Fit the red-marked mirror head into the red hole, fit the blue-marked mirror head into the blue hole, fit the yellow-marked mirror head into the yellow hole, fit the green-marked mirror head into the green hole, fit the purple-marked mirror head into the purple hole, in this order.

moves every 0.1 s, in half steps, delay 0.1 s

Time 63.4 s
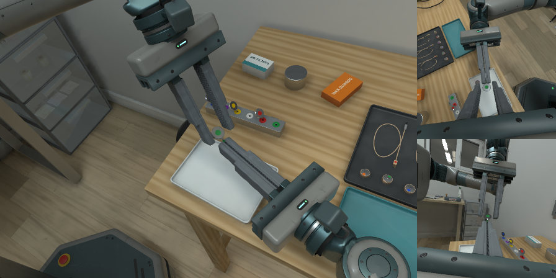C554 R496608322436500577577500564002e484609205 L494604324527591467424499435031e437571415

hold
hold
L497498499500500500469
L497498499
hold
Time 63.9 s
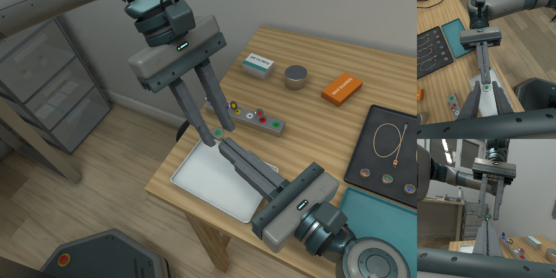C554 R496608322436500577577500564002e484609205 L494604324527591467424499435031e438572415

hold
R497498499500500500514
R497498499500500500512
hold
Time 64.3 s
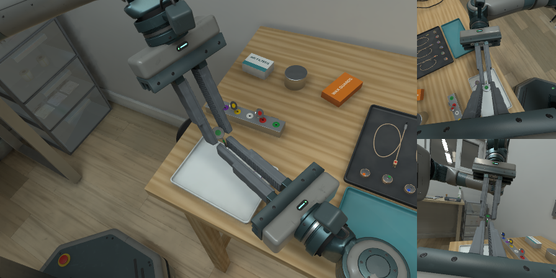C554 R496608322436500577577500564016e484609205 L494604324527591467424499435021e438572415

hold
R503498493 L501498502
R512498485 L505498508
R529498464 L517498522
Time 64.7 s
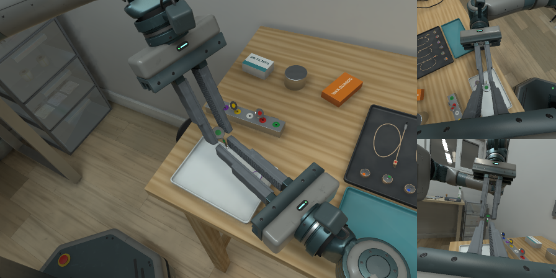C554 R496608322436500577577500564014e484609205 L494604324527591467424499435021e438572415

R552498436 L535498544
R572498413498500497500 L554504565503494505500
R583498397494500494500e515456483 L570512583510488512500
R589496391489500490500 L578528595517480522500
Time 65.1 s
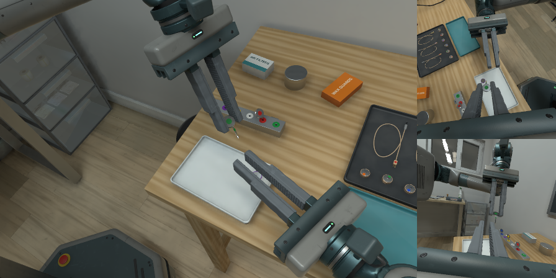C554 R504608312436500577577500564014e484607203 L500604331526591468425498434021e436572416

R589498391485500488500 L583546599523474528500
R578496403483500485500 L580564598528470532500
R559498426480500484500 L574576593531466533500
R536498453481500486500 L561582577532466532500
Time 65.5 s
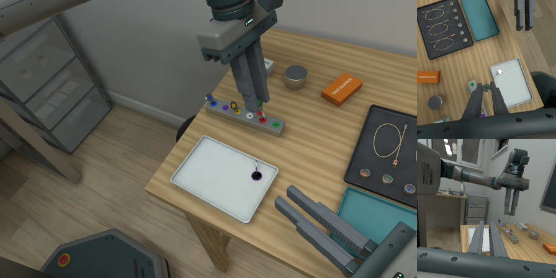C554 R518608296437510577577500564014e487598200 L513612346514597481434495425021e440569412

R515498476485498488500 L542584554532470527500
R503498491489498490500 L523580533526476519500
L510570515519484511500
L502554506
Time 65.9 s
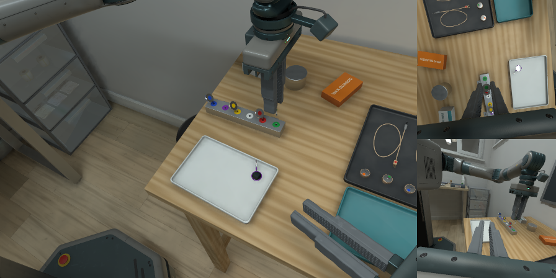C554 R521608291437520575577500564014e489593199 L521625354501600497448498415021e448569402

L499536503
hold
hold
hold
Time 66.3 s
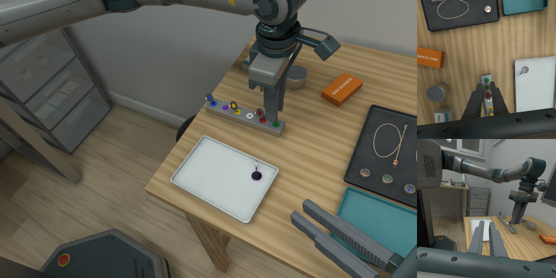C554 R521608291437521575577500564014e489592199 L521631355499600501450500414021e449572400

hold
L496498500
hold
L496500500
L496500500
L496506500
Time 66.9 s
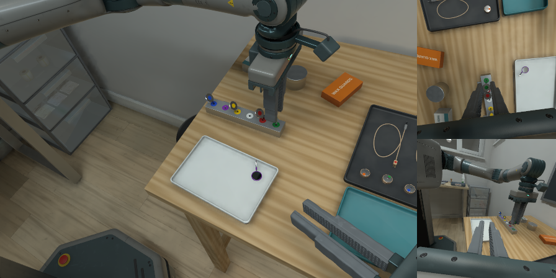C554 R521608291437521575576500564014e489592199 L521631354500600501450500414021e449572400

L497512499
L497516499
L498514501
hold
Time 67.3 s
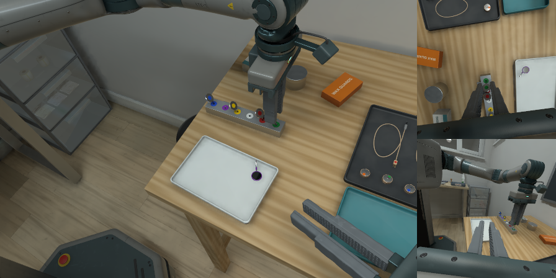C554 R521608291437521575576500564014e489592199 L521633354499600501450500414021e449573400

hold
hold
L497500499
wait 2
L497504499
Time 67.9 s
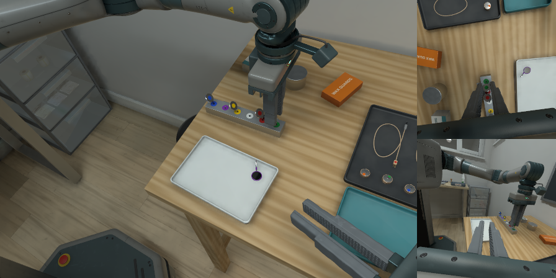C554 R521608291437521575576500564014e489592199 L521634354500600501450500414021e449574400

L497508499
L498514501
L498514501
hold
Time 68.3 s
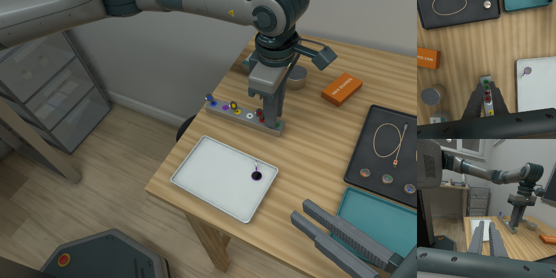C554 R521608291437521575576500564014e489592199 L521636354499600501450500414021e449574400

L497504499500500500514
L497502499500500500507
hold
hold
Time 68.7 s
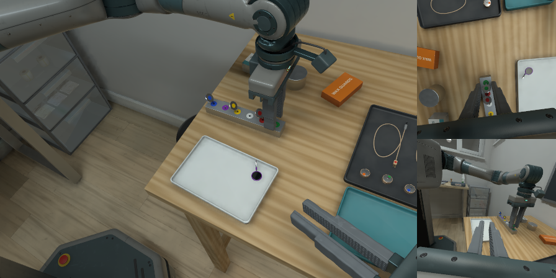C554 R521608291437521575577500564014e489592199 L521637354499600501450500413028e449575400

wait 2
L497490502
L498480501
L498462501
L497450499
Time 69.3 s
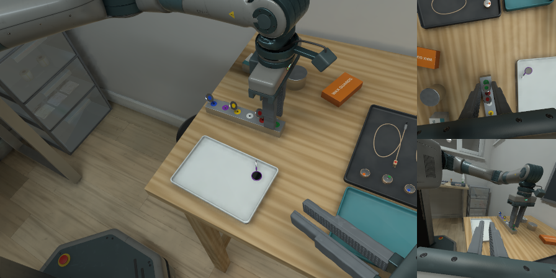C554 R521608291437521575576500564014e489592199 L521636355499600501450500414028e449575400

L497450495499490498500
L492460488500476500500
L486474471500444500500
L480486454500412500500
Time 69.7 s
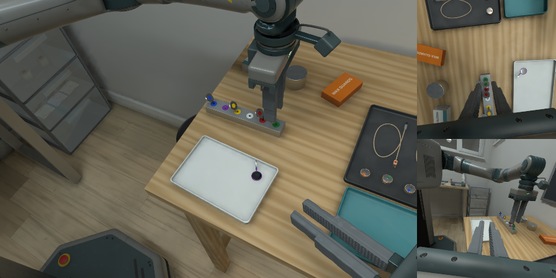C554 R521608291437521575576500564014e489592199 L520629354500600500456500410028e449571400

L474494441500386500500
L471498436500372500500
L469498434500364500500
L471500433500362500500
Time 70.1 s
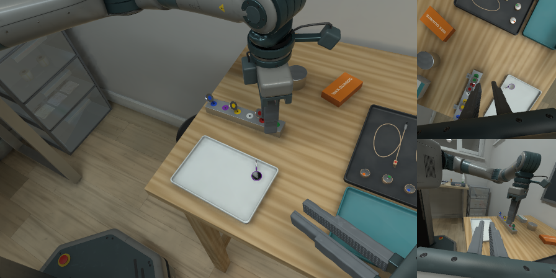C554 R521608291437521575576500564014e489592199 L517628345500600500514500401028e451572398

L470510431500362500500
L470520431500362500500
L471532433500364500500
L471540433500368500500
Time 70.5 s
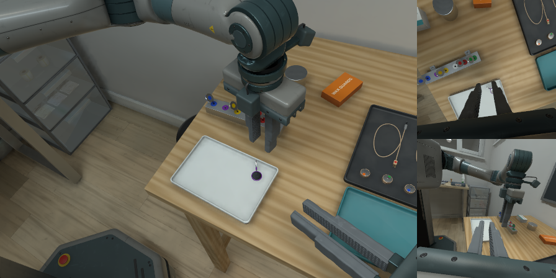C554 R521608291437521575576500564014e489592199 L512630334500600500577500437028e452576393

L477538446500390500500e507530474
L481530460500418500500e508506483
L488518477500452500500e504492495
L494508490500476500500
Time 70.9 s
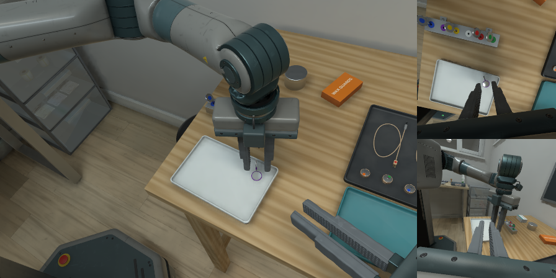C554 R521608291437521575576500564014e489592199 L509636325500600500599500489028e454581389

hold
hold
hold
hold
L497506502499486498500
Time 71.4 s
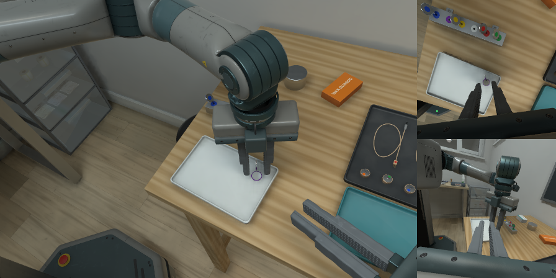C554 R521608291437521575577500564014e489592199 L509637325500600500600500496028e454580389

L496516505499472498500
L496530505500462500500
L496536505500460500500
L497534502500470500500
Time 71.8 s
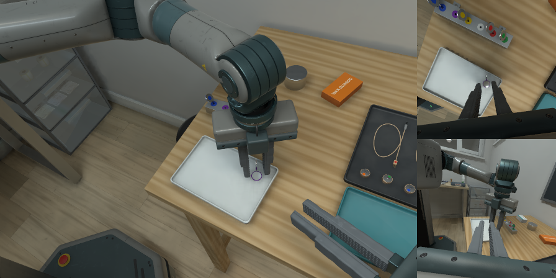C554 R521608291437521575577500564014e489592199 L509639325500600500600500509028e454581389

L497524502
L498514501
hold
L498502501
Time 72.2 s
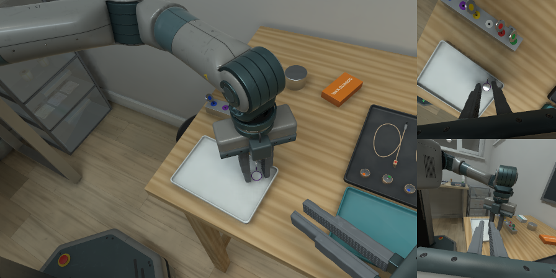C554 R521608291437521575577500564014e489592199 L509644325500600500598500520028e453585389

hold
hold
L497498502500500500497
L497498502500500500496
hold
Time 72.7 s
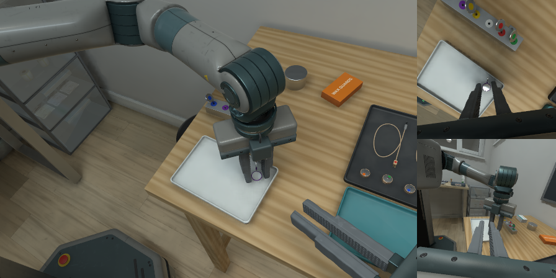C554 R521608291437521575576500564014e489592199 L509644325500600500598500520024e453585389

L498498501500500500497
hold
L497498499500500500497
hold
hold
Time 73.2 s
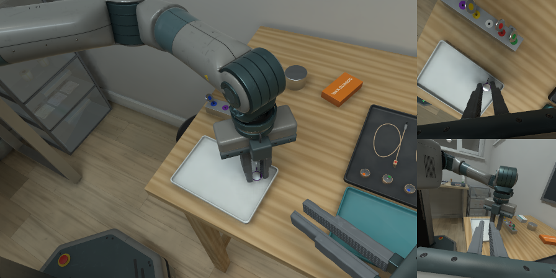C554 R521608291437521575576500564014e489592199 L509644325500600500598500520021e453585389

L498498501
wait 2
L498494501
L498486501
L498466501
R498496501501500502500 L497448499
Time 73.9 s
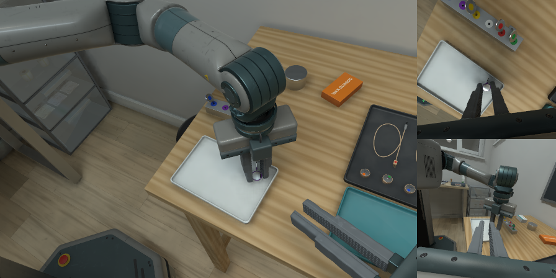C554 R521608291437521575576500564014e489592199 L509643325500600500598500520021e453585389

L496428500497508499500
R498498501504500502500 L494416502496522498500
R496498500508500505500 L489408502491550497500
R496498500509500506500 L484408501487580494500
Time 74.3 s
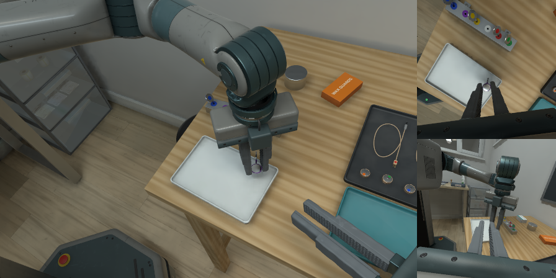C554 R522608291437520575576500564014e489592199 L508634325500600499599500516021e454580390

R496498500510500508500 L477412501484606489500
R497496502509500506500 L471420500483622485500
R497498502509500506500 L467440500483628480500
R495498503510500508500 L463460498482630476500
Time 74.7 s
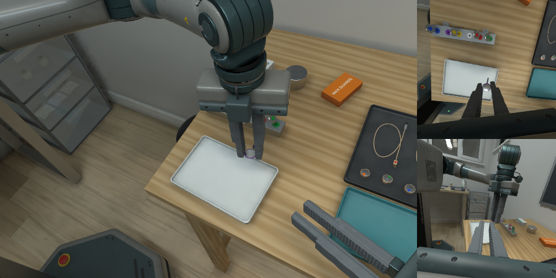C554 R521608291436514576576500564014e489595200 L506621325502600491595495468021e452573395

R491498508508500509500 L461480499483630473500
R481498519508500509500 L461490499483630470500
R462498544508500509500 L462496500484630465500
R439498568509500506500e488532503 L464496499487628461500
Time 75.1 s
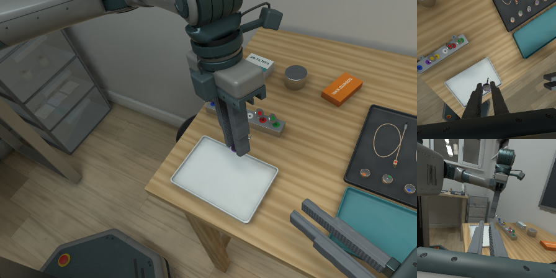C554 R521608292436508576576500564014e488597201 L500616325505598479550479416021e447574403

R421498589509500506500 L467498500486628456500
R412496599508502505500 L471498500489626453500
R411498602 L480498499489620450500
R413496598 L488498500490610452500
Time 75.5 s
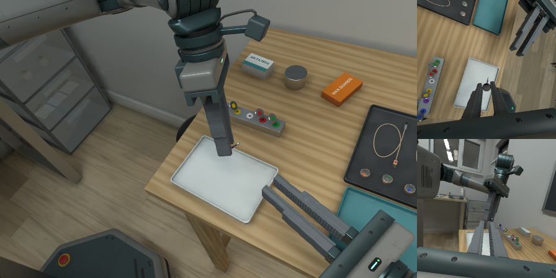C554 R511608304435502576576500565014e486603201 L495616325508594467479469407021e440579410

R426496585501500502500 L493498500491586460500
R439498568 L496498500494558473500
R458498546 L497498499496532483500
R473498529
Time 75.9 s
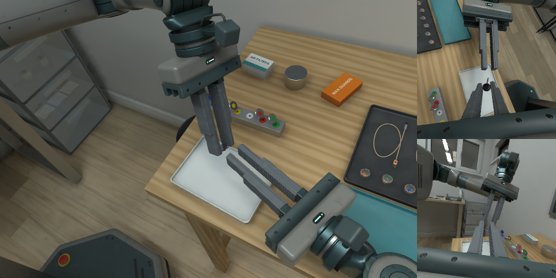C554 R499608318436500577577500564014e484608204 L494616325510590458430476433021e436583414

hold
hold
hold
hold
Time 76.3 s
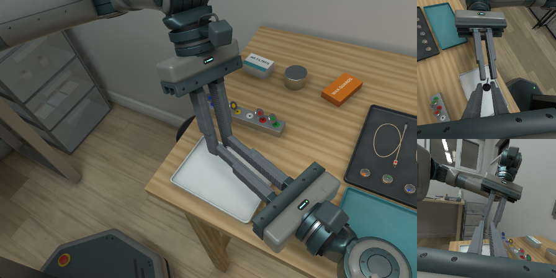C554 R496608322436500577577500564014e484609205 L494616325510589457425478437021e435583415

R497498499500500500486
hold
hold
hold
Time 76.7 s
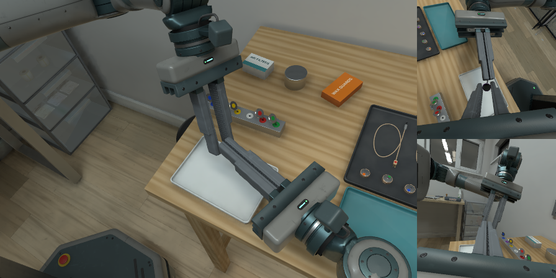C554 R496608322436500577577500564002e484609205 L494616325510589457425478437021e435583415

L499498498500500500510
hold
hold
hold
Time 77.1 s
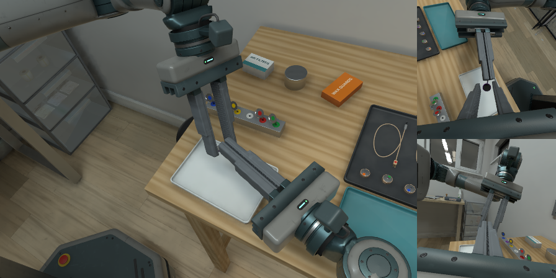C554 R496608322436500577577500564002e484609205 L494616325510589456425478437031e435583415

hold
L497494502502498499500
L496486500502496499500
R497498499494500509500 L494468502505490497500
R497498499484500520500 L492450503506482494500
R497498499461500547500e511474495 L489432505507476493500
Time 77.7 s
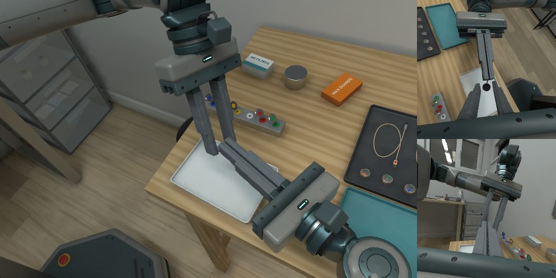C554 R496608322436500577577501564002e484609205 L494614325511590458427479436031e435582415

R497498499438500573500 L489422505509472492500
R497498499415500597500 L489420505509472492500
R499500498405500611500 L489426505507474493500
R499498498399500617500 L491444504506480494500
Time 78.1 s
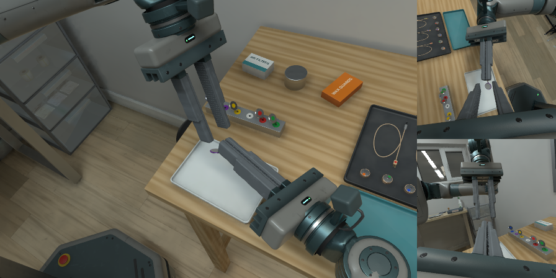C554 R495608322436500576569543558002e486604204 L493603326521591464435485425031e436575416

R500498500397502621500e523438495 L494462502502486496500
R498498501395500622500
R499498498395500622500 L497490499
R499498498395500622500
